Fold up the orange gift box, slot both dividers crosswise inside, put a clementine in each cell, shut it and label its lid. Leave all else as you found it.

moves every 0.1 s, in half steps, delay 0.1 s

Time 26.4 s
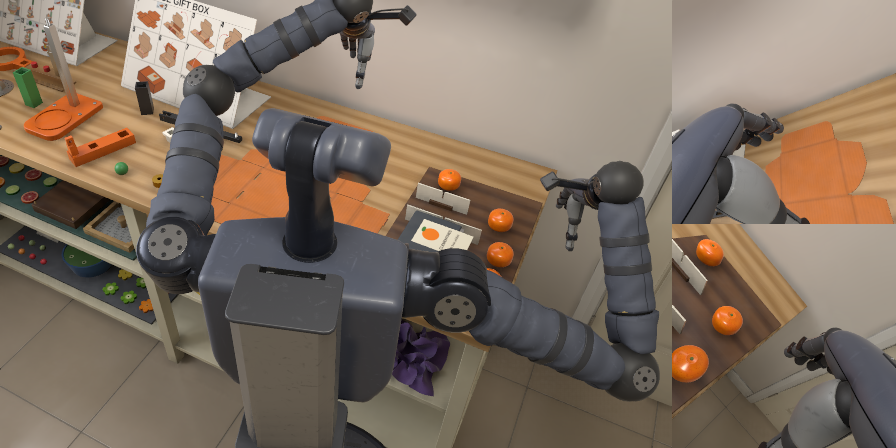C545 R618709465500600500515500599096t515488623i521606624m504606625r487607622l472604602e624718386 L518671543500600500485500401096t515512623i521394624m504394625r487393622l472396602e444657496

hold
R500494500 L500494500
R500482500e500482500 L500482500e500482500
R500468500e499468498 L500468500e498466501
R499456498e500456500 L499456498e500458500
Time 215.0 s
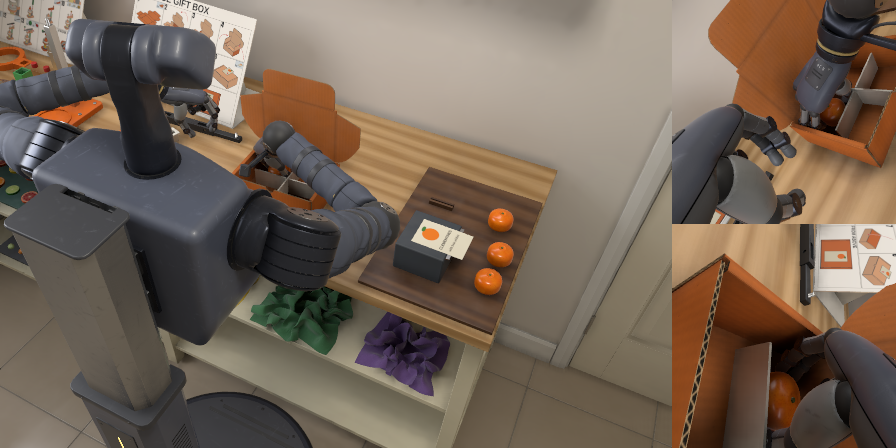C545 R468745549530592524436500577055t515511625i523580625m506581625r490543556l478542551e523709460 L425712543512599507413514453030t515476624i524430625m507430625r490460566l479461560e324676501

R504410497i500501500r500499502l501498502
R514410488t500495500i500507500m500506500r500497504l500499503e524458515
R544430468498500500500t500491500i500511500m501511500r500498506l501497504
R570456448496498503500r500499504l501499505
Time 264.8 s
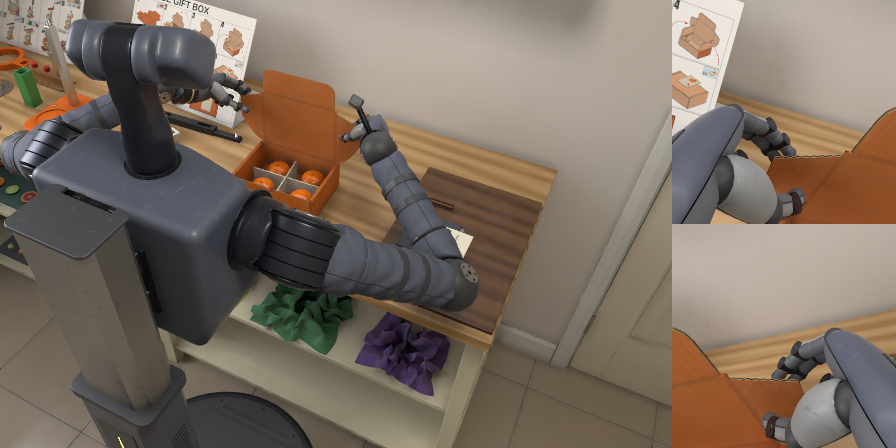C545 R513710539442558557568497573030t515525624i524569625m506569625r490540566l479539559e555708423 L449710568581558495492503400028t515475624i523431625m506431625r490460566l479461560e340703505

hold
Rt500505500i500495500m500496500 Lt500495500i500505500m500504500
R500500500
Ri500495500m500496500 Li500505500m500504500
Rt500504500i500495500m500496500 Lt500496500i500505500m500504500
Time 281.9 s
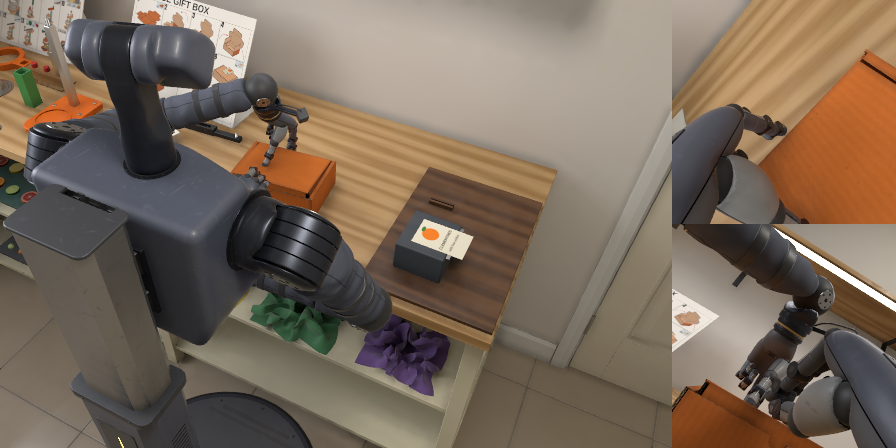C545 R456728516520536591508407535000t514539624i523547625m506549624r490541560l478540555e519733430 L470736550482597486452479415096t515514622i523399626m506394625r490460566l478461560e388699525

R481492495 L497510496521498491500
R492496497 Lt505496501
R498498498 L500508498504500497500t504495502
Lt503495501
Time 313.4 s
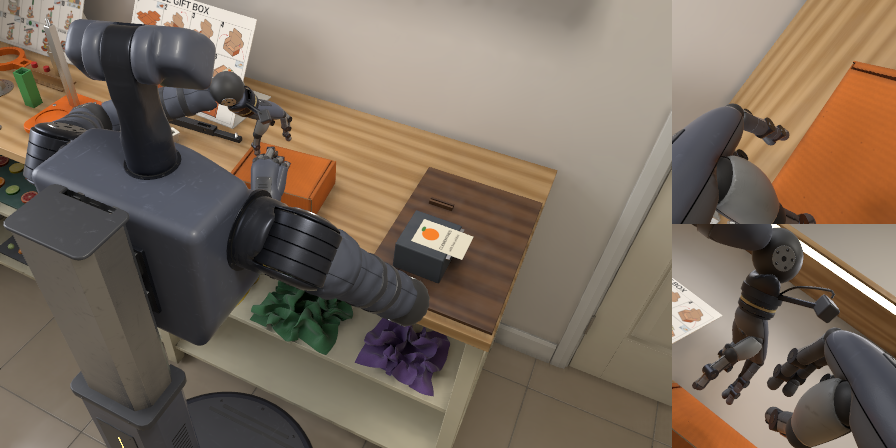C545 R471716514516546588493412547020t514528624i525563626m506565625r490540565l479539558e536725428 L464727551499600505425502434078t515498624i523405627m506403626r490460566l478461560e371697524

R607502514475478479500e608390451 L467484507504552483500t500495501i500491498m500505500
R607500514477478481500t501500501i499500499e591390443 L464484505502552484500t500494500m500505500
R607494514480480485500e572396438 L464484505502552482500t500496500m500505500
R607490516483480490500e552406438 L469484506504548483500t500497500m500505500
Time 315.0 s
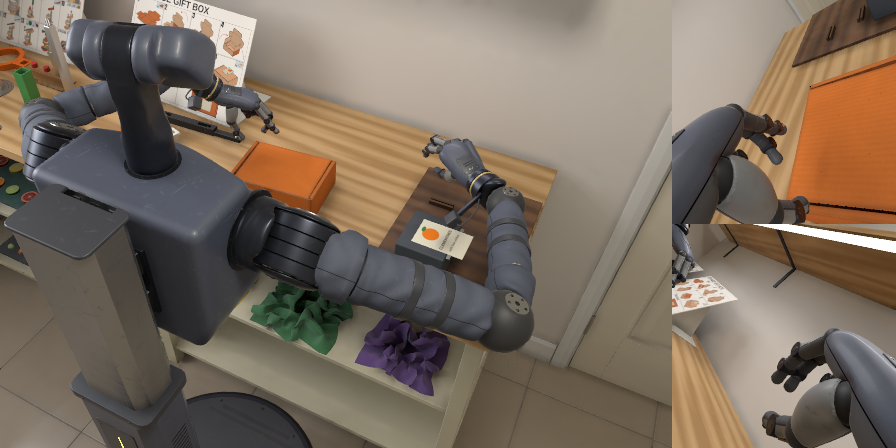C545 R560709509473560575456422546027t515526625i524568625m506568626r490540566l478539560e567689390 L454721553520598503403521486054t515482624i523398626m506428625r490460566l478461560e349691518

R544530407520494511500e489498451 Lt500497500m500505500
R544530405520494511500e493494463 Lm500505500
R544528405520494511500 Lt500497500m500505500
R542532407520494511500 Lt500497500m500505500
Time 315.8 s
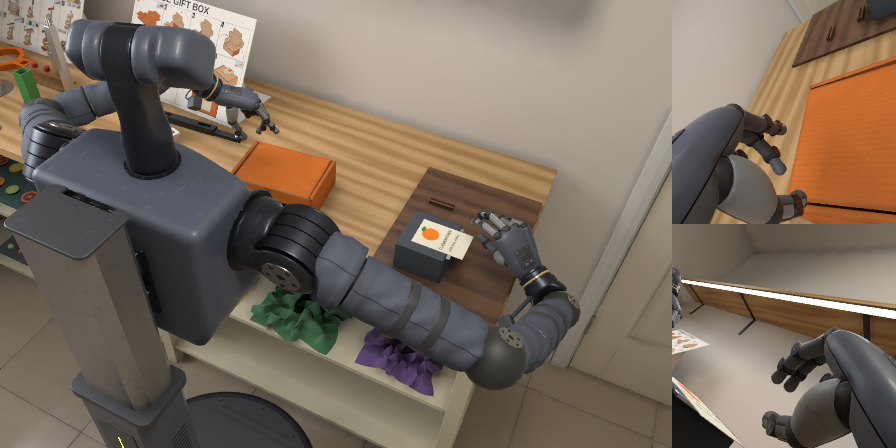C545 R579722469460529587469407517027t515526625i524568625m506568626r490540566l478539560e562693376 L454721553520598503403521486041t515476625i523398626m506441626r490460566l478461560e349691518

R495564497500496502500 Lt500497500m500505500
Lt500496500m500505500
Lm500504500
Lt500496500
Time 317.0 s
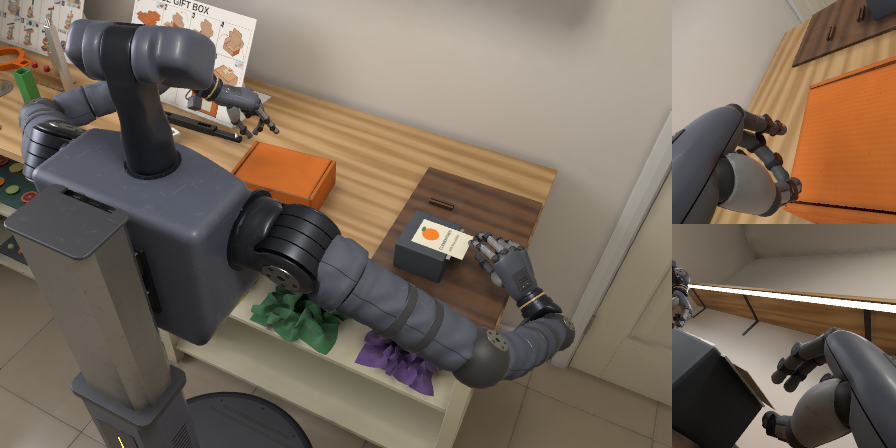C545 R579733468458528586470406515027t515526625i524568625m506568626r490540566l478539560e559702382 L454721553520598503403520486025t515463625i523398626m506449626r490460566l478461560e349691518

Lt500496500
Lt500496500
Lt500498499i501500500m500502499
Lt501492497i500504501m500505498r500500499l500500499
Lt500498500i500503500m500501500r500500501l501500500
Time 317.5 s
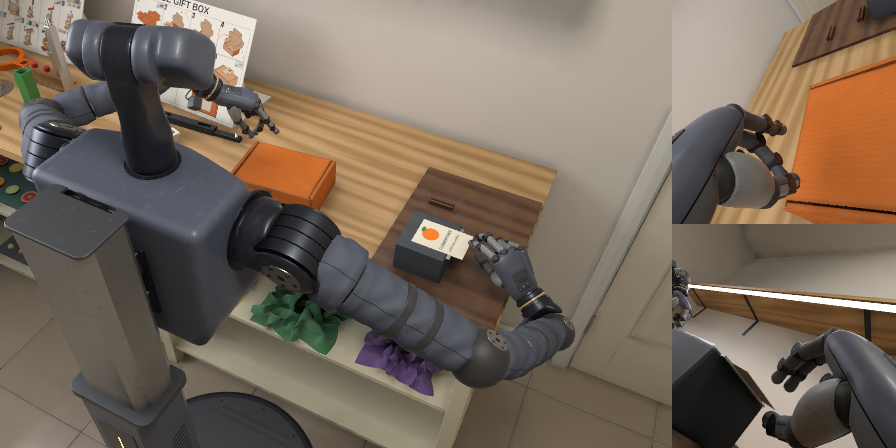C545 R579733468458528586470406515027t515526625i524568625m506568626r490540566l478539560e559702382 L454721553520598503403520486020t515459625i524398626m506449626r490460566l478461560e349691518

Li500500499r500500501
Li500497498
Li500496498
Li500496498
Li501495498
Lt500493497i500495499m500504498r500500499l500500499
Lt501485493i500499500m499508495r500500497l500500497
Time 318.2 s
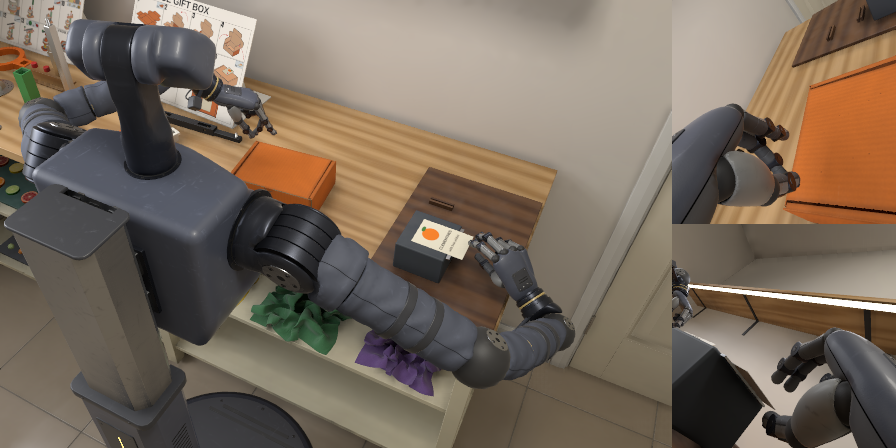C545 R579733468458528586470406515027t515526625i524568625m506568626r490540566l478539560e559702382 L454721553520598503403520486016t516458625i523405627m506449626r490460566l479461560e349691518

Lt501485493i500501500
Lt499497499i500498500m500503498r500500497l501500497
Lt498506503i500495499m501499501r500500497l501500498
Lt498507503i500495499r500500497l500500498
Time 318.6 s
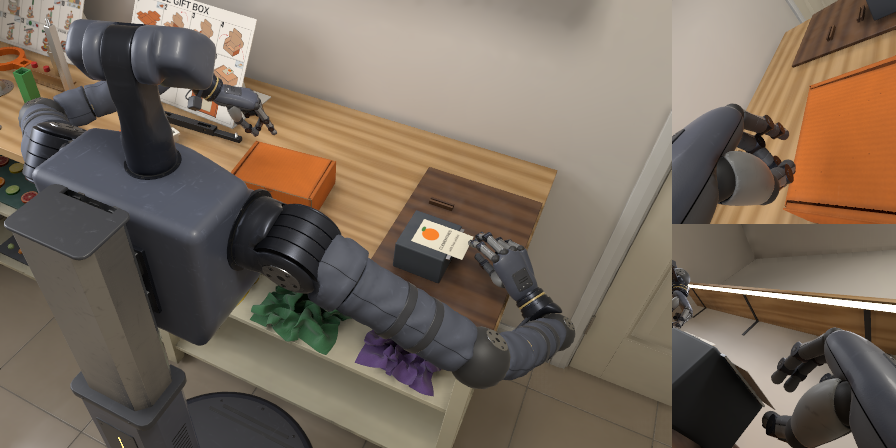C545 R579733468458528586470406515027t515526625i524568625m506568626r490540566l478539560e559702382 L454721553520598503403520486003t518447620i523403627m505454623r490460563l479461557e349691518

Ll500499498
Lr499499499
Ll500499500
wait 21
R483504508
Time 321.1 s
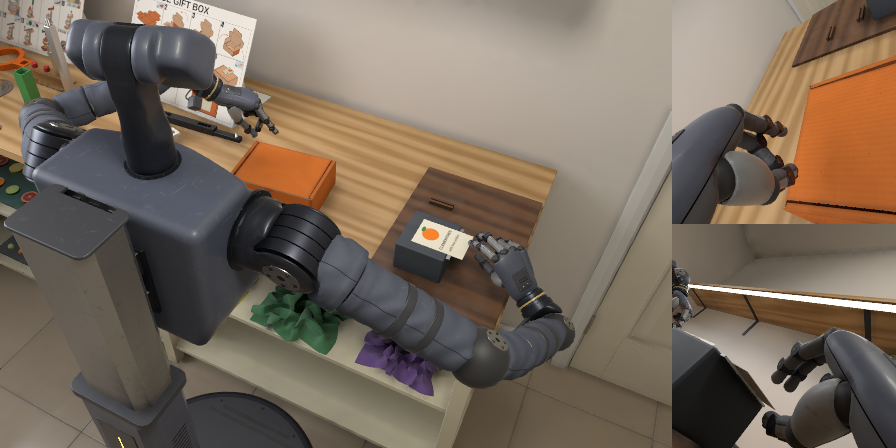C545 R579733468458528586470406515027t515526625i524568625m506568626r490540566l478539560e559702382 L454721553520598503403520486009t518451622i523400626m506454624r490459560l479459554e349691518

R468506518500498500500
R468504518
R474502514
R485500506 Lm500498501
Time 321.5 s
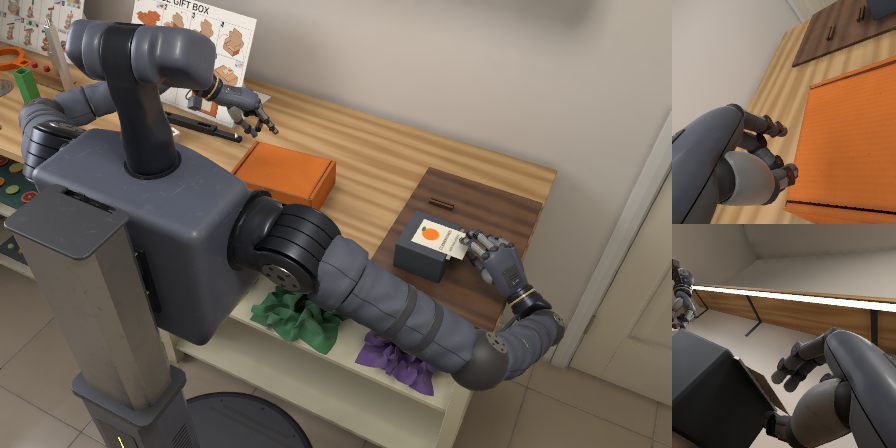C545 R574734471457528586469406515027t515526625i524568625m506568626r490540566l478539560e558703381 L454721553520598503403520486009t518451622i523400626m506454624r490459560l479459554e349691518

hold
hold
hold
Rt500507500i500495500m500495500
hold
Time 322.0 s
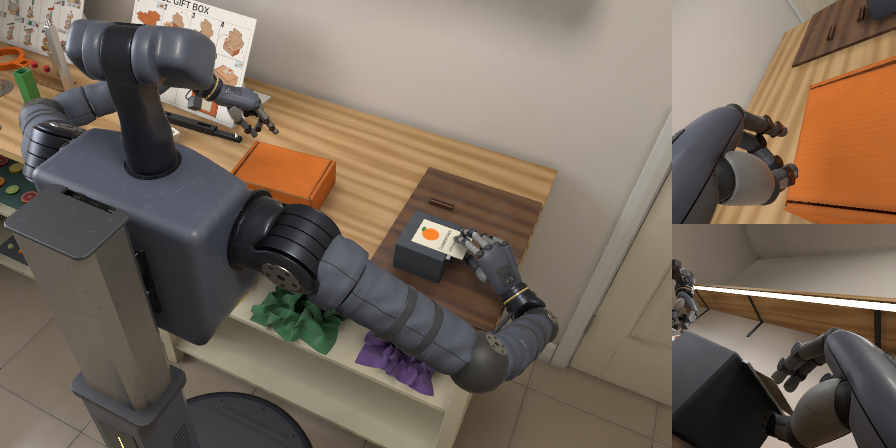C545 R572734472457528586470406515027t515526625i524568625m506568626r490540566l478539560e558703380 L454721553520598503403520486009t518451622i523400626m506453624r490459560l479459554e349691518

Rt500506500i500495500m500494500
Rt500506500i500495500m500494500
Rt500506500i500495500m500494500
Rt500506500i500494500m500494500
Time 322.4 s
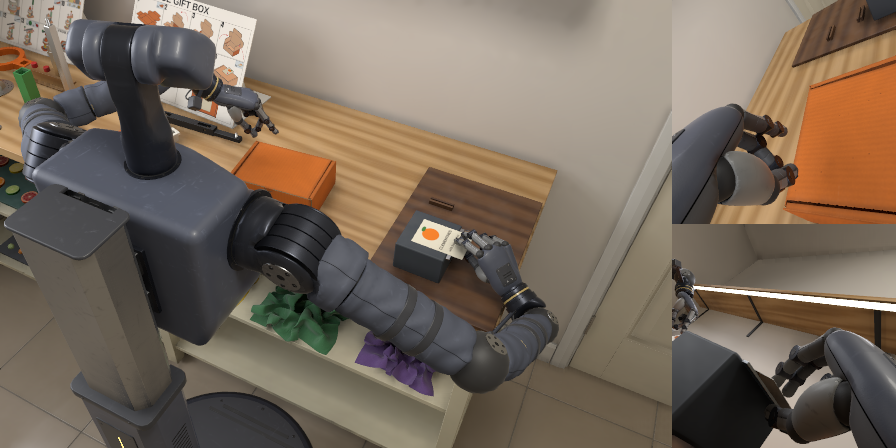C545 R572734472457528586470406515012t515534625i524561626m506561626r490540566l478539560e558703381 L454721553520598503403520486009t518451622i523400626m506453624r490459560l479459554e349691518

Rt500506500i500494500m500494500
Rt500506500i500494500m500494500
Rt500504499i500498499m500499499
Rt501510496i499495498m500497498r500500499l501500499
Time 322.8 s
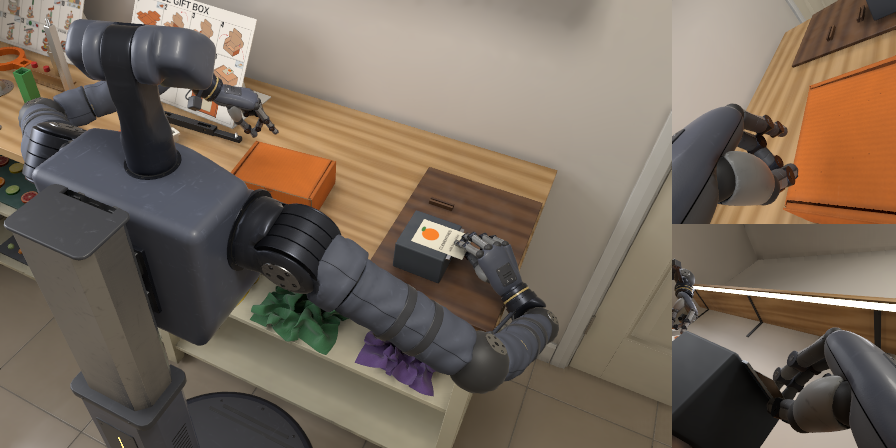C545 R572734472457528586470406515000t515540625i524556626m506553626r490540566l478539560e558703381 L454721553520598503403520486009t518451622i523400626m506453624r490459560l479459554e349691518

Rt501517493i498492496m500494496r500500497l501500497
Rt502518492i497489496m500492496
Ri497489495r500500497l501500497
Rt501518492i497488495m499491495r500500497
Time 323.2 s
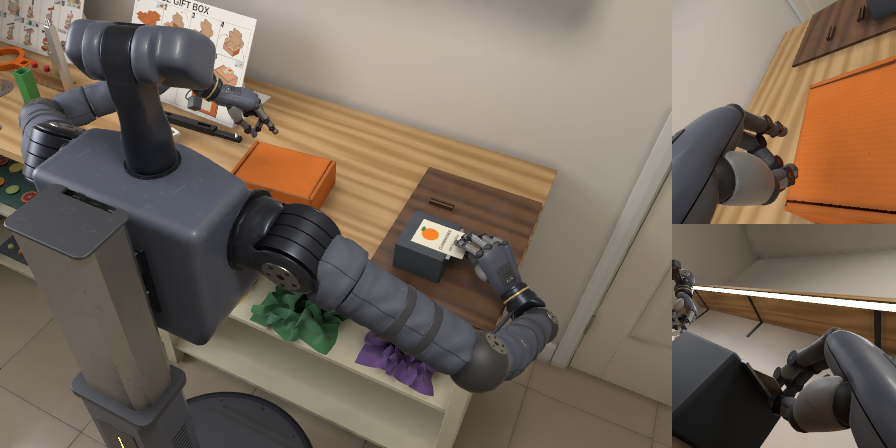C545 R572734472457528586470406515000t516543624i524556626m507553625r490540563l479539557e558703381 L454721553520598503403520486009t518451622i523400626m506453624r490459560l479459554e349691518

Ri498489495l501501498
Rr500500497l500500498
R500488500l500500498 Lt497508502i501505501m501493502r500500501l501501501
R496474501r500501497l500500498 Lt497519503i501513502m501485502r500500502l501501503
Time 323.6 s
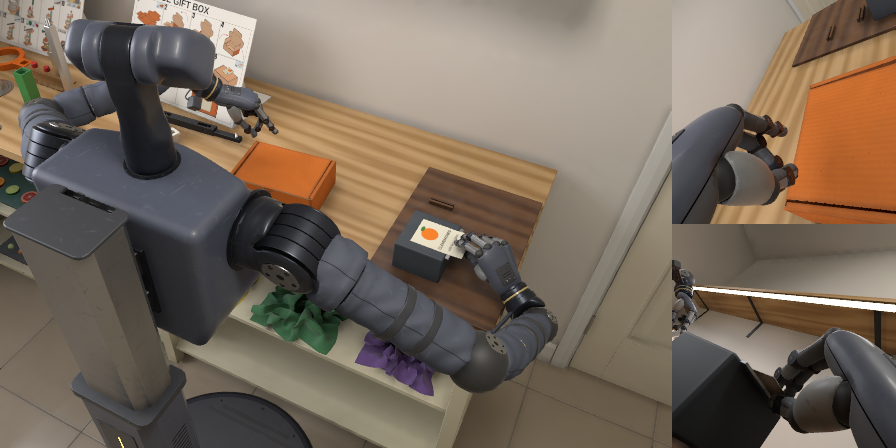C545 R572734472457528586470406515000t516543624i523555625m507553625r490540560l479540554e558703381 L454721553520598503403521486009t518451622i523400626m506453624r490459560l479459554e349691518

R492462503 Lt497525502i501521500m500481501l500502503
R489454506t501516493i498492497m499492496l500501499 Lt498512501i500502499m500491501r500500505l500501504
R485450506t501515494m499493496r500501499l500501499 Lt500494499i500485496m500505500
R483450506t501512495i499494498m499494497 Lt500493500i500488498m500505500
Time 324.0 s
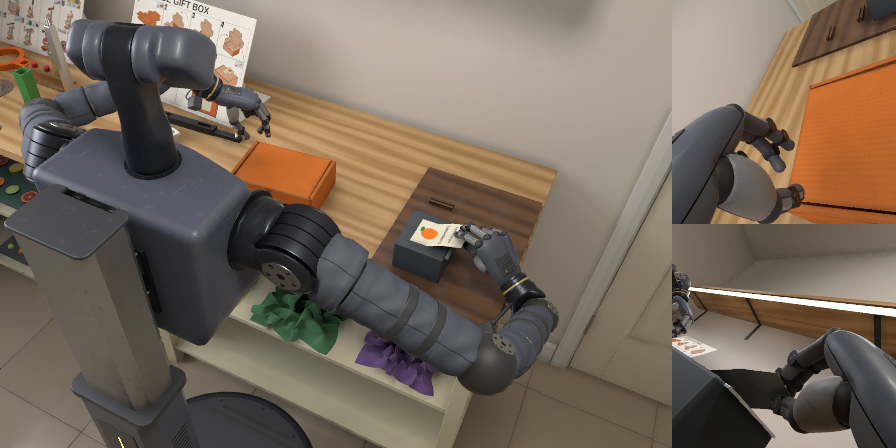C545 R570726473457528586469406515000t516543624i523554625m507553625r490541558l479540552e560697376 L454721553520598503403520486029t515472625i524419628m506437625r490459563l479461558e349691518

R487446508r500501499l500501499 Lt500495499i500496498m500506499
R491442507r499501499 Lt500496500i500502499m500506500
R494438515498502500500r499501499l500501499 Li500503500m500505500
R498436529494504503500 Li500505500m500505500
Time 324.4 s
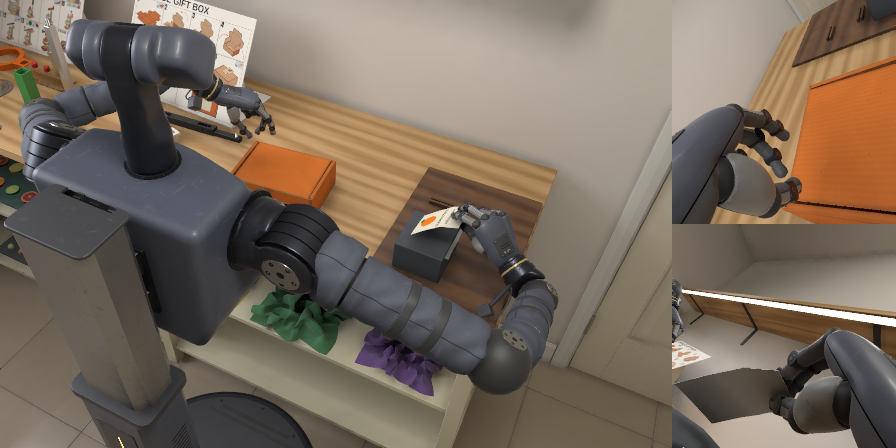C545 R567714474457528586469406515000t515543624i523555625m506553625r490542556l478541551e562689372 L454721553520598503403520486022t515464624i524407625m506445625r490459566l479461560e349691518

R495450555488510504500 Lt500497500i500505500
R491472582485514506500 Lt500497500i500504500
R489486596483514506500t501514494i499493497m499493496r500501500 L500500500t500496500i500505500
R487488599481516507500t501516493i499492497m499492496 Li500505500
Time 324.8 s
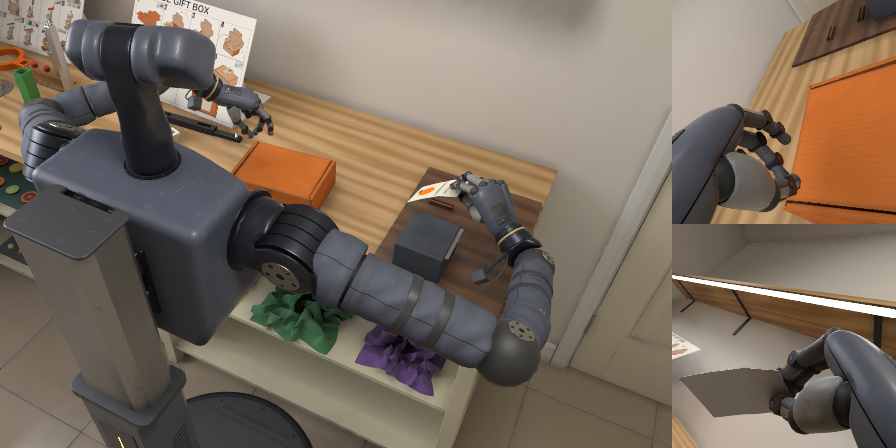C545 R566704486462534586473407525000t515543624i523555625m506553625r490542556l478542551e564685373 L454721553520598503403520486014t515460625i524413625m506449626r490459566l479461560e349691518

R485488597481518507500t501518492i498491496m499491495 Li500505500
R483488597482518504500 Li500505500
R477486596484518502500 Li500505500
R468486593486518502500 Li500505500
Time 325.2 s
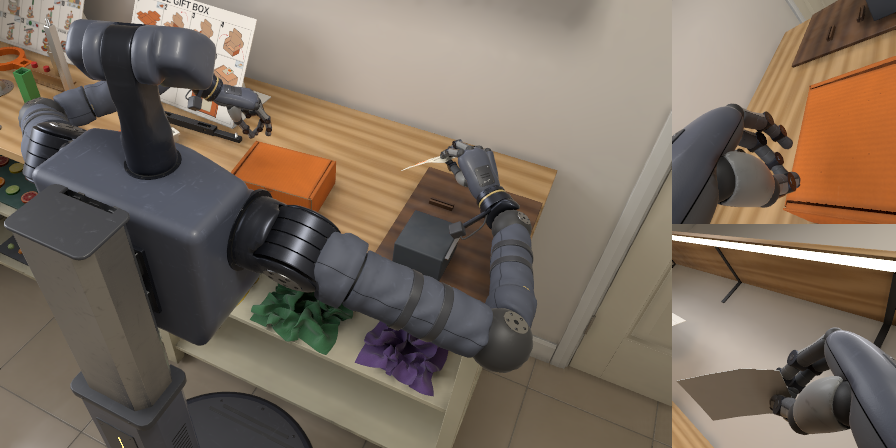C545 R563702508470545584481411541000t515543624i523554625m505553624r490543556l478542551e565691384 L454721553520598503403520486009t516458625i524419625m507449626r490459566l479461560e349691518

R456486589488520500500 Li500505500
R445484582490522497500 Li500505500
R436482575493524495500 Li500505500
R429482568495524493500 Li500505500
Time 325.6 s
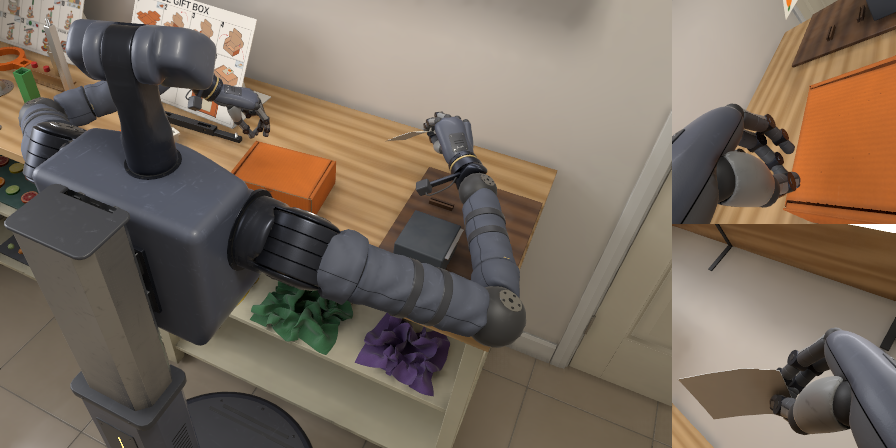C545 R555698527482553583489415551000t515543624i523554625m505553624r490543556l478542551e566693397 L454721553520598503403520486006t516458625i524426625m507449626r490459566l479461560e349691518

R422482563497524492500 Li500505500
R418480562499524490500 Li500505500
R417482560499522490500 Li500505500
R417480558499522490500t501516493i499492497m501492496 Li500505500
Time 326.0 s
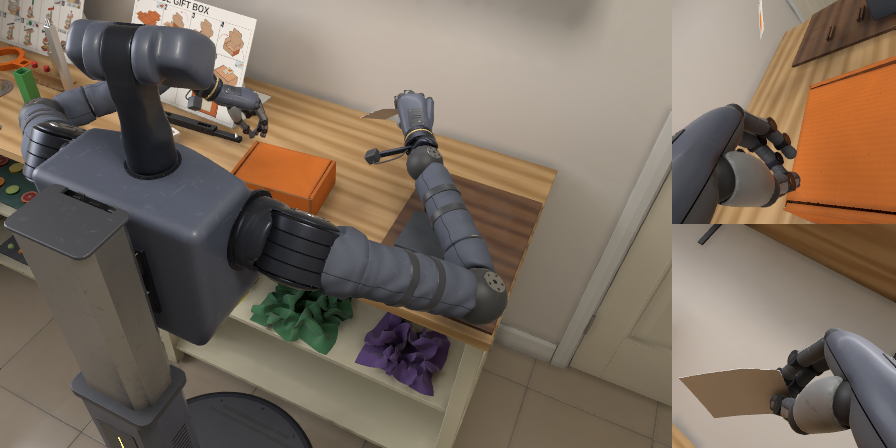C545 R539695542501555583493417555000t515543624i523554625m505553624r490543556l478542551e562700412 L454721553520598503403520486003t516458625i524432625m507449626r490459566l479461560e349691518

R417482558499524490500t500511496i499494498m501494497 Li500505500
R417484554501526490500e435530602 Li500506500
R411492544501528490500 Li500506500
R405498529502532488500t500512495 Li500506500
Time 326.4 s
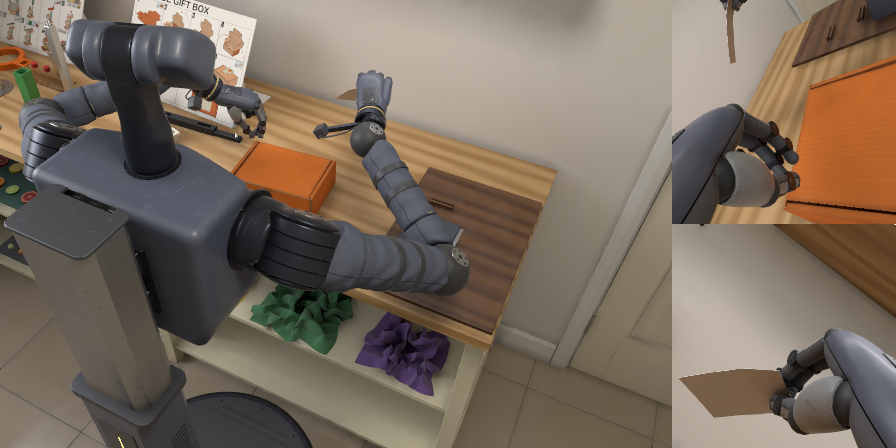C545 R521691554520555581497418557000t515543624i523554625m506553624r490543556l478542551e550708434 L454721553520598503403520486000t516458625i524439626m507449626r490459566l479461560e349691518

R406510505506534487500i499495498 Li500506500
R411520482509536489500t500514494i499494497e403546542 Li500506500
R422526464511534490500t501516493i499492497m499492496e412542524 Li499502499
R431530453513532490500t501518492m499491495e420540509 Lt500491497i499503498m499504498r500500499l500500499
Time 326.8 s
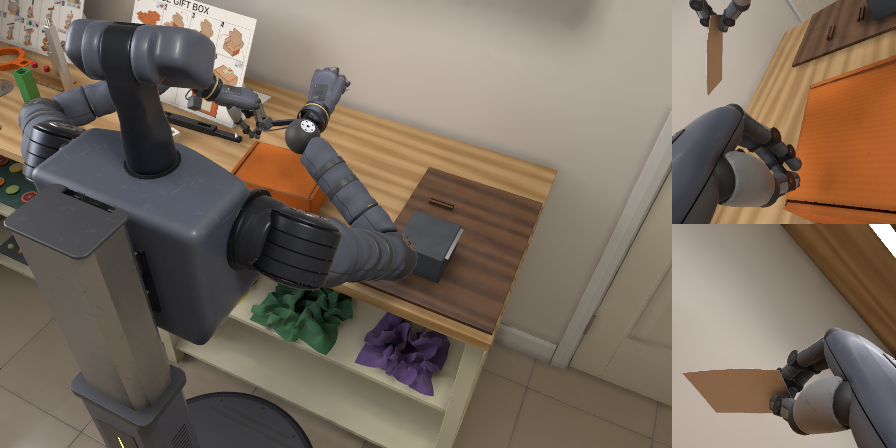C545 R501692556544550575504416553000t515543624i523554625m506553625r490543556l478542551e529717448 L454721553520598503403520486000t516458625i524446626m507449626r490459566l479461560e349691518

R436534446511532490500e425538500 Lt500494498i499501499m500503498r500500497l501500497
R438534444511532490500i498492497e427532498
R438536444511530490500e431526499 Lr500500497l501499498
R438536444511530490500e445506514 Lr500500497l500499498
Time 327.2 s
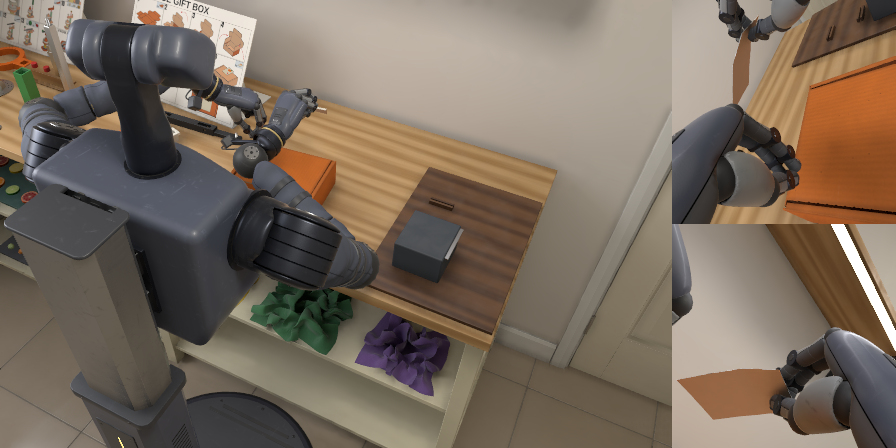C545 R487699544564539566510411544000t515543623i524554625m506553624r490543556l478542551e512726449 L454721553520598503403520486000t516457624i523447625m507449625r490459564l479461557e349691518

R440538444511530490500e455488528 Lm499503499r500499498
R445534449511530490500e449490525 Lr500499498
R465522468507520495500
R488508489
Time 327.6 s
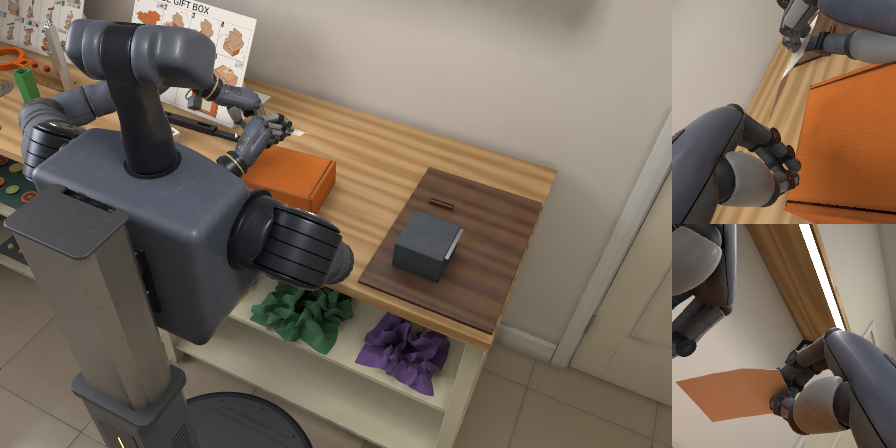C545 R474706531580529553512406533000t515543623i524554625m506553624r490543556l478542551e500725453 L454721553520598503403520486000t516457624i523447625m506449626r490459561l479460555e349691518

R502502498t501515494i498493497m500492496
Rt500511496i498495498m500494497
hold
hold
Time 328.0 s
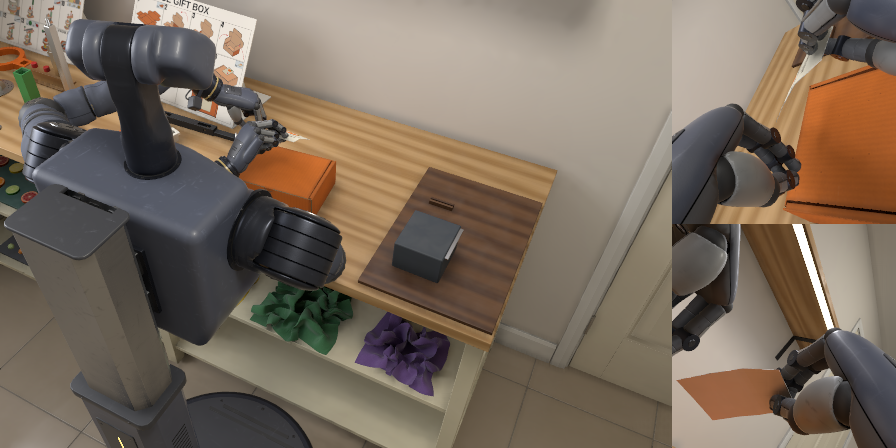C545 R473707530582528551513406531000t515543624i523554625m507553624r490543556l478542551e498726453 L455721553520598503403520486000t516457624i523447625m506449626r490459561l479460555e349691518

R504532499497496494500
R508562497496494488500
R508566497496494488500
R506558497495496493500
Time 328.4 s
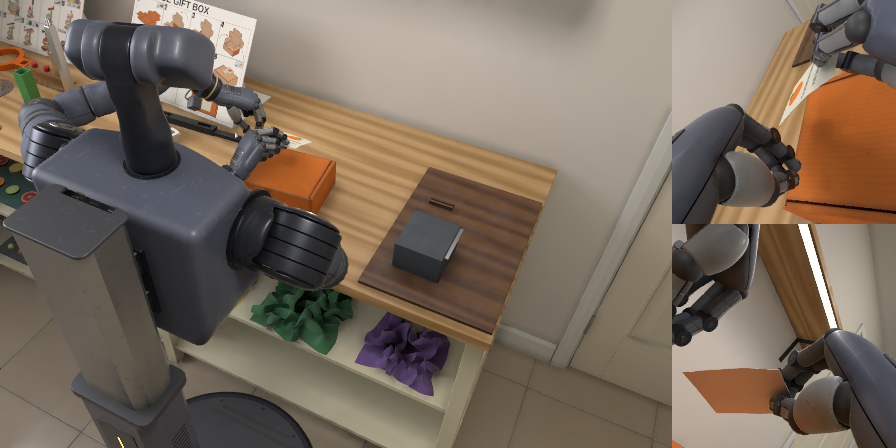C545 R474714530582525552508406533000t515543624i523555625m506553624r490543556l478542551e499728451 L454721553520598503403521486000t516457624i523447625m506449626r490459561l479460555e349691518

R499546496494498497500
R497534492490500501500e499506492
R497526490485500506500
R496524488479502509500 L508502497
